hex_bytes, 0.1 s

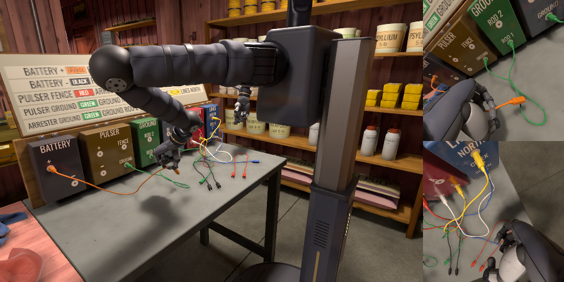R 112 278 1173, -33 48 -81, 4 87 50, 16, tips 17 25 106, 17 69 108, 7 43 74, -10 41 66, -22 39 59. L -164 375 799, -1 100 -4, 90 0 -44, 0, tips 17 -40 105, 19 -50 108, 6 -45 63, -10 -43 56, -22 -42 51. Base. Camera 471, -1 31 95, 100 2 0

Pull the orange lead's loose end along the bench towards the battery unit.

800800800800800800D25800800800800800800800800800800800800800800800800800800800800800FFF800800800800800800800800800800800800800800800800800800
